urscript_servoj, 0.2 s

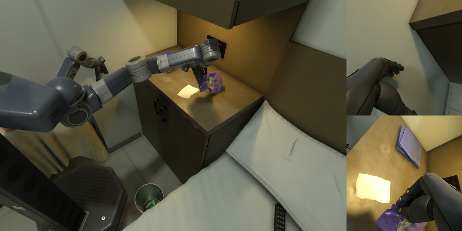R joints 40 97 71 45 -39 -109 -109, 448 -648 900, 15 -23 -96, 84 55 0, 0, tips 15 38 125, 22 48 125, 3 47 125, -12 47 122, -27 49 109. L joints -38 53 -1 81 -22 -103 28, 530 -76 798, 0 0 -100, -100 0 0, 96, tips 15 12 123, 21 -106 124, 4 -106 125, -13 -107 122, -28 -104 102. Torso joints 359. Camera -321 -631 1417, 69 10 -72, 14 -99 0
servoj([0.6954, 1.6894, 1.2367, 0.7917, -0.6802, -1.9008, -1.9095]) # right
rq_move(255) # right
set_thumb([0.015, 0.038, 0.125]) # right
set_index([0.022, 0.048, 0.125]) # right
set_middle([0.003, 0.047, 0.125]) # right
set_ring([-0.012, 0.047, 0.122]) # right
set_little([-0.027, 0.049, 0.109]) # right
servoj([-0.6668, 0.9223, -0.0177, 1.4214, -0.3865, -1.7930, 0.4908]) # left
rq_move(0) # left
set_thumb([0.015, 0.012, 0.123]) # left
set_index([0.021, -0.106, 0.124]) # left
set_middle([0.004, -0.106, 0.125]) # left
set_ring([-0.013, -0.107, 0.122]) # left
set_little([-0.028, -0.104, 0.102]) # left
set_torso([0.359])

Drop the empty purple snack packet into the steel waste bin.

servoj([0.6912, 1.6974, 1.2302, 0.8078, -0.6830, -1.9186, -1.9099]) # right
set_thumb([0.017, 0.056, 0.118]) # right
set_index([0.020, 0.039, 0.121]) # right
set_middle([0.004, 0.043, 0.123]) # right
set_little([-0.028, 0.050, 0.109]) # right
servoj([-0.6667, 0.9215, -0.0176, 1.4229, -0.3864, -1.7931, 0.4906]) # left
